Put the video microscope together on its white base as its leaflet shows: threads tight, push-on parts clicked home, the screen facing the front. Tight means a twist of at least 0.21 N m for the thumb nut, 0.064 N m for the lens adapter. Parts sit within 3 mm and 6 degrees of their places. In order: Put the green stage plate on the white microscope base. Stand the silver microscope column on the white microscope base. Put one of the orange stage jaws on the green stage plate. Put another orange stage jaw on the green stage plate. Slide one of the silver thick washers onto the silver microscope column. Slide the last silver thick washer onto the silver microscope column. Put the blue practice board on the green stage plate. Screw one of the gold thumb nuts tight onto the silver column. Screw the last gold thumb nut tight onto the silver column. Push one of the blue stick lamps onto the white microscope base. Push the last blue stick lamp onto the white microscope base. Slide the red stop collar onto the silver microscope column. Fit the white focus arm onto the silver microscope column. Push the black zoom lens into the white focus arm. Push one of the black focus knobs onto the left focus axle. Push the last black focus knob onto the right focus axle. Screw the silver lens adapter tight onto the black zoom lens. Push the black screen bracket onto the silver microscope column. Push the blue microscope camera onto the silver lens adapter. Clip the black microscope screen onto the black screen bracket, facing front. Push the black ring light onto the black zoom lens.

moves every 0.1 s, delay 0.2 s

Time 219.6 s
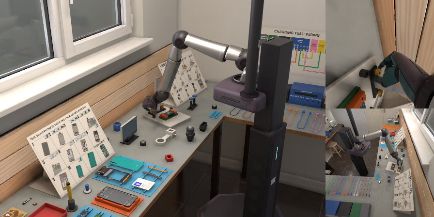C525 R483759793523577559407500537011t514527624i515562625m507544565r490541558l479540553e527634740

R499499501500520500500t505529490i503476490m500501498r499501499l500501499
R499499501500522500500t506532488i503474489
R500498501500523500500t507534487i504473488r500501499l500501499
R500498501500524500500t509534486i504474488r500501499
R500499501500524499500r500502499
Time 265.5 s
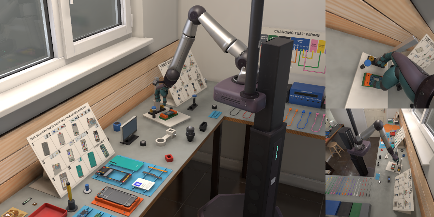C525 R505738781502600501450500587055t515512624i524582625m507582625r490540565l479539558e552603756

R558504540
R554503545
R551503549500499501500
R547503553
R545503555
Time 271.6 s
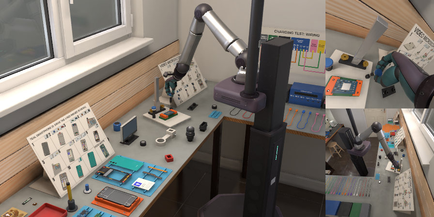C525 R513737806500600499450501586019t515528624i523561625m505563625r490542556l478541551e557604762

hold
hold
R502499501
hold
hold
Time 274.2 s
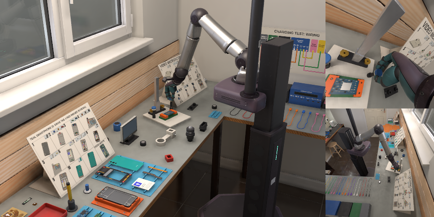C525 R514744806504600500450502587019t514528624i523561625m505563626r490543556l478542551e552610763

Ri498488496
Rt502528489
R501497499
hold
hold
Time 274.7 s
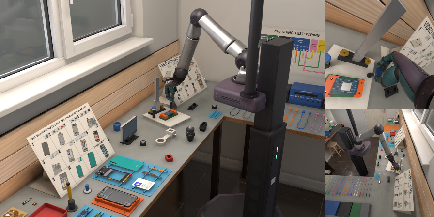C525 R514745806504600500450502587019t514529624i523561625m506564625r490543556l478542551e552610762

Rt503530488i498487495m499482491
R502501500t503532487i498486495m499481491
R502503500t503532486
R502506500m501481490
R501507499
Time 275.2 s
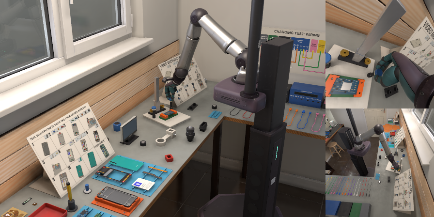C525 R514745806504600500450502587018t514529624i523561625m504564625r490543556l478542551e552610763

R501508499
R501509498
R502511498
R502512499
R502513499
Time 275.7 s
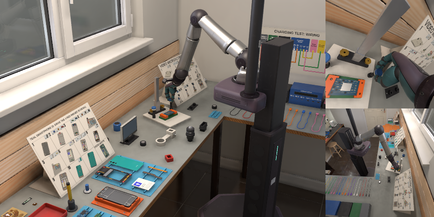C525 R513746806503600500451501587019t514529623i523561625m508564625r490543556l478542551e551612764

R502512499t505533487i498485494m497483493
hold
R501500500500500500500
hold
R502500500
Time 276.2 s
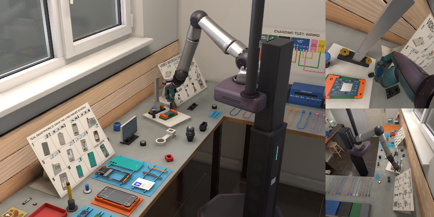C525 R513747806503600500451501587018t514528623i524559624m506563624r490543556l478542551e551613764

hold
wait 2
R502501499499500500500t503525491i497490496m499486494
R502500499t501509498i499496499m500495498
Rt500499500i500501500m500501500
R502499499t500497500i501503500m500503500
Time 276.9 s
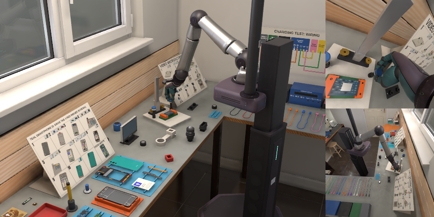C525 R514747806503600500451502587018t514528623i524559624m506564625r490543556l478542551e552612764

Rt500496500i500504500m500505500
R502497499t501484500i500518500m500517500r500499502l501498502
R501493499t501480500i500527500m500522500r500498506l500499503
R500487496t501485500i499522500m500516500r500498506l501498505
R496480482499501501500i499509500r500500502l500499503
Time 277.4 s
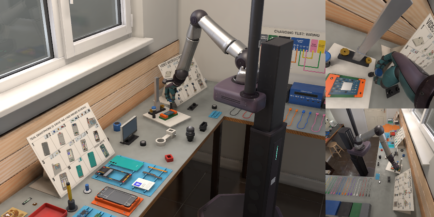C525 R514747806503600500451502587044t514516624i525573625m506577625r490542558l478541552e552611764

R492477465499501502500m500501500r500500502l501498503
R491481449498502504500r500500502l501499503
R492489440497502505500
R495498436497502506500r500500502
R497503435497502507500r500500502l500500501
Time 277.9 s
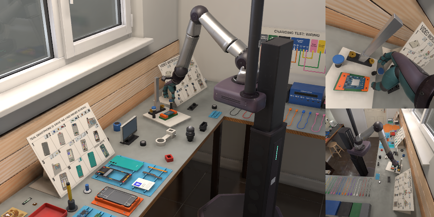C525 R511739794500600498452502588067t515506624i524588625m506588625r490540564l479539558e551603755

R498506434496502507500
R498507434496502507500
R499508434496502507500e487512496
R499509434496502507500
R499508434496502507500
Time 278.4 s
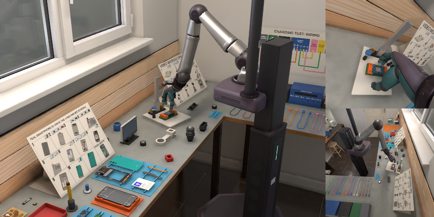C525 R509741766491599493455502589067t515506624i524588625m506588625r490540566l479539559e548604752

R499508434496502507500
R499508434497503508500
R499509434497503508500
R499509434497503508500
R499508435497502507500
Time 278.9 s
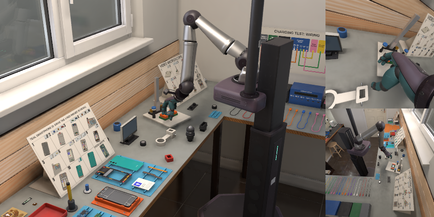C525 R508744737480597489458501591067t515506624i524588625m506588625r490540566l479539559e538613745

R500508435497502507500
R501509435497502507500
R502509434496502508500
R503509434496503508500
R505510434496503509500
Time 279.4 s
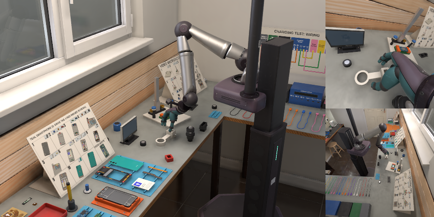C525 R507748709469594486461501592067t515506624i524588625m506588625r490540566l479539559e527625731

R506511434497503509500
R508511435497502509500
R508511436497502508500
R508511443497502507500
R507511452498502506500e499531461
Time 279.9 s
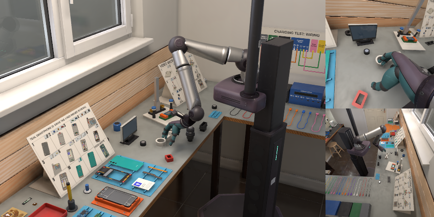C525 R508753681457589483464501593067t515506624i524588625m506588625r490540566l479539559e521639710

R505511467499502505500
R503510481499501503500
R502507492
hold
hold
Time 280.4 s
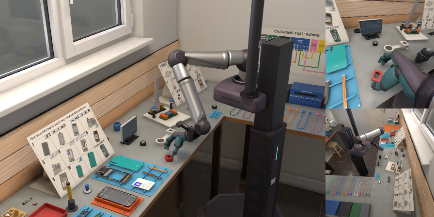C525 R510757665450585482467500594067t515506624i524588625m506588625r490540566l479539559e521649698

hold
hold
R500507501t500514500i500487500m500488500
R499514501
R499518500t500512500i500488500m500488500
R500517500500500501500t500510500i500488500m500488500
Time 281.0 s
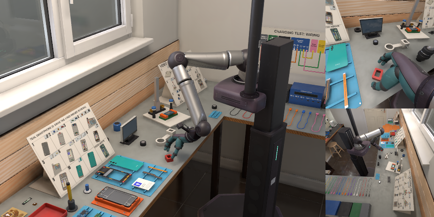C525 R510759665450585482467501594053t515513624i524580625m506581626r490540566l479539559e521651698

R501511500t500509500m500490500
Rt500498500i499500500m500499499
Rt500507498i499498499m500498498r500500499
Rt501516496i499495498m500495497r500500497l501501498
Rt501521496i499491498m499492498
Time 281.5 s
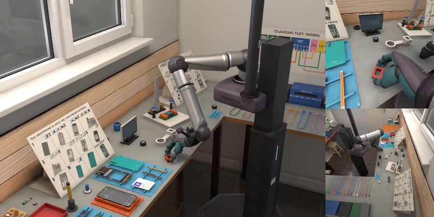C525 R509764665449584482467500594038t515518625i524571626m507571625r490540566l479539559e521655697

R501500501t501519496r500500497l501500497
Rt501519496i499490498m499490498r500500497l500500498
Rl500500498
Rr500500497l500500498
hold
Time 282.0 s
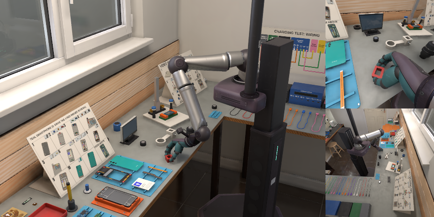C525 R509764665449584482467500594035t515521624i524571625m506571625r490540561l479539555e521655697

R501496500m500491497r500501497l500501498
R501489501500501500500
R499480510500503500500
R495471525500507500500t500517496i499492498m499493498r500501498l500501498
R491465539500510500500t500513498i499493499m499494499
R489462547500512500500r500501499l500501499
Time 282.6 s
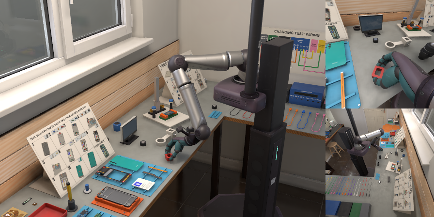C525 R509760666449584483469500595035t515521624i524571625m507571625r490541557l478540553e521650700

R488461551500513500500r499501499
R488460552500514500500t501514497m500494498
R488460552500514500500
R488460552500514500500
R488460552500514501500
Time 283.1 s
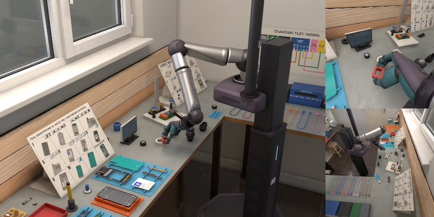C525 R504744687447585492486501599035t515521624i524571625m506571626r490543556l478542551e523633718

R488460552500514500500
R488460552501514500500e525463539
R488460552501514500500
R488460552500514500500
R488460552500514501500
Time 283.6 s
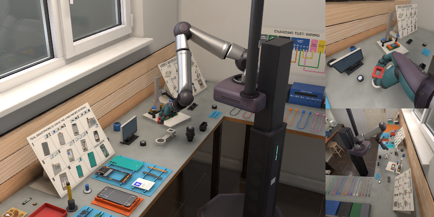C525 R498728709447585503507500600035t515521624i524571626m506571626r489543556l478542551e532616736

R489461554500514501500
R490464555501514501500
R492468557501514500500
R495473560500514500500
R498478563500514500500
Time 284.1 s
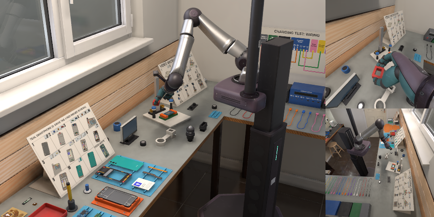C525 R492712733448584514527500596035t515521624i524571626m506571626r489543556l478542551e546603747

R501484565500514501500e525492523
R502488565500514500500
R503490566500514500500
R504490566501514500500
R505491566501514501500
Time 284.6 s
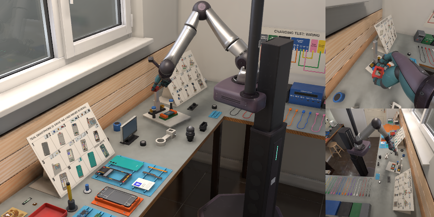C525 R491704760452584524546501589035t515521624i524571626m506571626r489543556l478542551e556599756

R504491566501514501500
R504491566500514500500
R504492561500513500500
R503493553500511500500
R503498539500508500500
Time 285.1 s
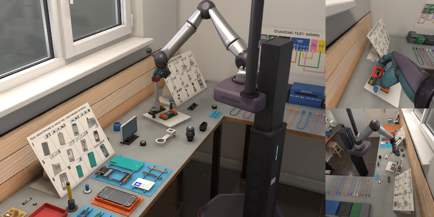C525 R492701788458584534564500577035t515521624i524571626m506571626r489543556l478542551e562600763

R502505522
R502508509501502501500
hold
hold
R501500500500500500500
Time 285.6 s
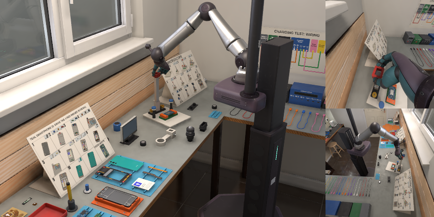C525 R493701801461584538570500571035t515521624i524571626m506571626r489543556l478542551e562603766

hold
hold
hold
hold
R502499500499501500500
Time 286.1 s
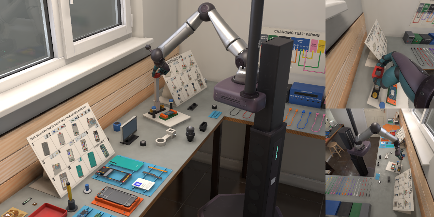C525 R493702801461584538570500571035t515521624i524571626m506571626r489543556l478542551e561603766

hold
R502500500498502501500
R502502500
R502504500
R502505499500500500500
R501506499
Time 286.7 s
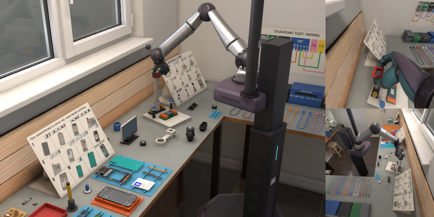C525 R493703801462585537572502570035t515521624i524571626m506571626r489543556l478542551e562604766

R501506499
R501506500
R502505500
R502504500
hold
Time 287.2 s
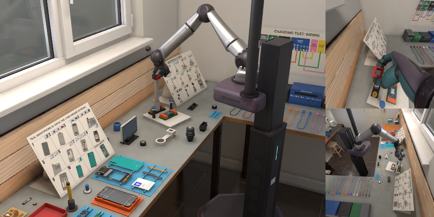C525 R493705801462585537572502570035t515521624i524571626m506571626r489543556l478542551e560605767

hold
hold
hold
R502504499
R502511499
R501522499t501515497e493516507
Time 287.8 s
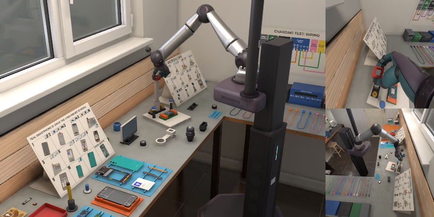C525 R493706801462585537572502570035t515521624i524571626m506571626r489543556l478542551e560606767

R501531500t501517496i499491498m499492498
R502538500t502519496i499490498
R502541500t502520495m500491497
R502542499
R502542499
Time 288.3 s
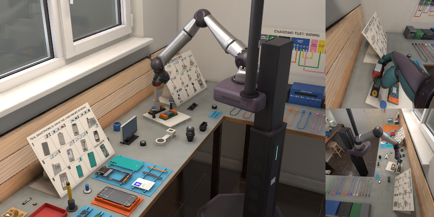C525 R493719801462585537572502570035t515521624i524571626m506571626r489543556l478542551e555614769

R502541499
R501538500
R502532500
R502525500
R502518499t500516497i499491498m499493498
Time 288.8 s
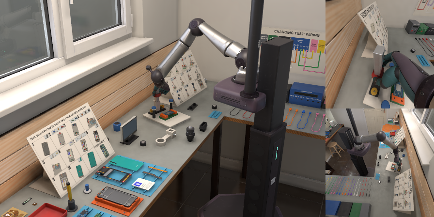C525 R493736801462585537572502570035t515521624i524571626m507571626r489543556l478542551e550626771

R502512499t500514497i499492498m499494498
Rt500516496i499491498m499493498
Rt501519496m500492498
R501500499t501520495i499490497m500491497
hold
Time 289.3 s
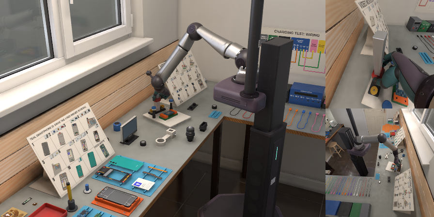C525 R493742801462584537572502570035t515521624i524571626m506571626r489543556l478542551e548630771

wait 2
R502499499t500510498i499495499m500496499
R502498499t500499500i500499500m500499500
Rt500498500i500502500m500502500
R503497499t500496500i500504500m500504500
R504492497t500491500i500511500m500512500r500499502l500499501
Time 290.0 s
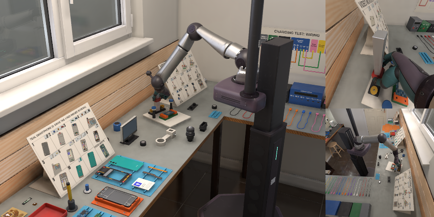C525 R493742801462585537572502570037t515519624i524571625m507572626r489543556l478542551e548630771

R506487493500499500500t500479500i500522500m500522500r500498506l501497503
R507484479498495498500t500479500i500522500m500523499r500499504l501498505
R508483464496489496500m500514499l501499503
R506486450495484494500i499506500r500499505l500500502
R504490442494481492500l500500502
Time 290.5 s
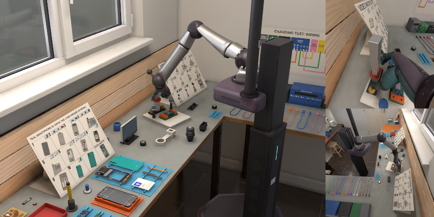C525 R495738797462585535569502572084t515497625i524596626m507597625r490541560l478539555e550624770

R503496438494480491500r500500504
R503501438494480490500r500500502l501500502e492494488
R502506437495479490500l501500502
R502509437495479490500
R502512436496479490500l500500501
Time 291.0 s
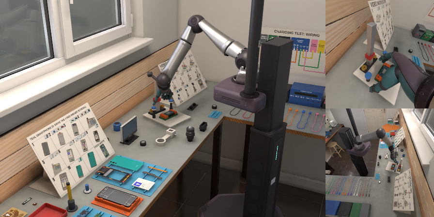C525 R496736771465592517547501588090t515494624i523600626m507599625r490540566l479539558e547619764

R502513437497479489500
R502514437497479489500
R501514437498479489500
R502513436499479489500
R502514435499479489500
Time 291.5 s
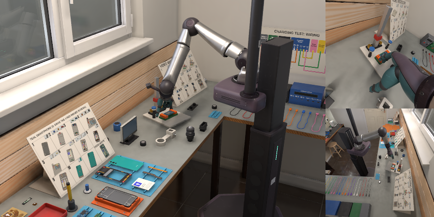C525 R497741744477597504518501598090t515494624i523600626m507599625r490540566l478539559e538622755

R502514436500479489500
R501514437501480489500e477520465
R501513443501482490500e480520467
R501513451501484492500
R502512467501489495500
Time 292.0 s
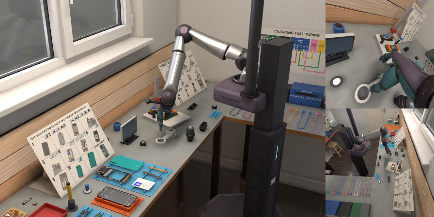C525 R498747716493600499487500599090t515494624i523600626m507599625r490540566l478539559e528630740

R502511481501493497500
R501507492
R501504497
hold
hold
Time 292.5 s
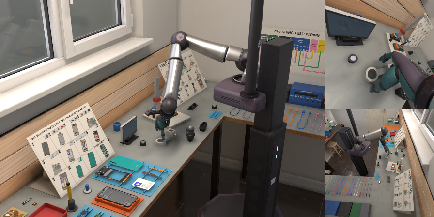C525 R498752705500600500474500597090t515494624i523600626m507599625r490540566l478539559e525634733

hold
R501505500t500507500i500495500m499494500
R501513500t500513500i500489500m499488500
R501523500500499500500t500512500i500490499m500488500
R501529500t500512500i500490499m500488500
R501526500t500512500i500489500m500488500
